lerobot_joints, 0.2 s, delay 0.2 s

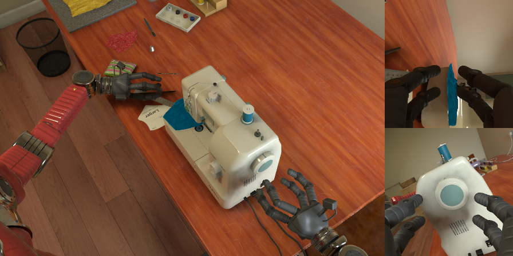R joints 58 16 -66 55 -29 59 -166, 593 78 224, -4 100 0, 91 3 -42, 72, tips 18 -44 146, 18 44 146, -18 44 146, -18 -45 146. L joints 11 41 24 48 -63 69 -111, 522 605 103, 87 -46 -17, 5 -27 96, 24, tips 18 20 146, 18 -20 146, -18 -20 147, -18 20 147. Torso joints 466. Camera 255 -187 1098, 24 49 -84, 86 -51 -6
{"right_j1.pos": 57.6, "right_j2.pos": 16.5, "right_j3.pos": -66.0, "right_j4.pos": 54.8, "right_j5.pos": -28.5, "right_j6.pos": 58.6, "right_j7.pos": -166.3, "right_grip.pos": 57, "right_thumb_x.pos": 18.3, "right_thumb_y.pos": -44.0, "right_thumb_z.pos": 145.9, "right_index_x.pos": 18.4, "right_index_y.pos": 44.0, "right_index_z.pos": 146.4, "right_middle_x.pos": -18.4, "right_middle_y.pos": 43.6, "right_middle_z.pos": 146.4, "right_ring_x.pos": -18.4, "right_ring_y.pos": -44.7, "right_ring_z.pos": 146.3, "left_j1.pos": 10.8, "left_j2.pos": 41.4, "left_j3.pos": 24.1, "left_j4.pos": 48.3, "left_j5.pos": -63.3, "left_j6.pos": 69.4, "left_j7.pos": -110.5, "left_grip.pos": 19, "left_thumb_x.pos": 18.4, "left_thumb_y.pos": 20.1, "left_thumb_z.pos": 146.4, "left_index_x.pos": 18.4, "left_index_y.pos": -19.6, "left_index_z.pos": 146.3, "left_middle_x.pos": -18.4, "left_middle_y.pos": -20.0, "left_middle_z.pos": 146.9, "left_ring_x.pos": -18.4, "left_ring_y.pos": 20.1, "left_ring_z.pos": 146.6, "t1.pos": 466.4}

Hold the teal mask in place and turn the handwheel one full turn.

{"right_j1.pos": 57.4, "right_j2.pos": 17.4, "right_j3.pos": -65.8, "right_j4.pos": 55.6, "right_j5.pos": -28.5, "right_j6.pos": 59.0, "right_j7.pos": -166.2, "right_grip.pos": 57, "right_thumb_x.pos": 18.2, "right_thumb_y.pos": -43.7, "right_thumb_z.pos": 145.9, "right_index_x.pos": 18.4, "right_index_y.pos": 43.8, "right_index_z.pos": 146.3, "right_middle_x.pos": -18.4, "right_middle_y.pos": 43.4, "right_middle_z.pos": 146.3, "right_ring_x.pos": -18.4, "right_ring_y.pos": -44.9, "right_ring_z.pos": 146.4, "left_j1.pos": 10.4, "left_j2.pos": 42.2, "left_j3.pos": 24.6, "left_j4.pos": 47.7, "left_j5.pos": -62.8, "left_j6.pos": 70.2, "left_j7.pos": -110.6, "left_grip.pos": 19, "left_thumb_x.pos": 18.4, "left_thumb_y.pos": 20.2, "left_thumb_z.pos": 146.3, "left_index_x.pos": 18.4, "left_index_y.pos": -20.2, "left_index_z.pos": 146.2, "left_middle_x.pos": -18.4, "left_middle_y.pos": -20.7, "left_middle_z.pos": 146.6, "left_ring_x.pos": -18.4, "left_ring_y.pos": 20.8, "left_ring_z.pos": 146.8, "t1.pos": 466.4}
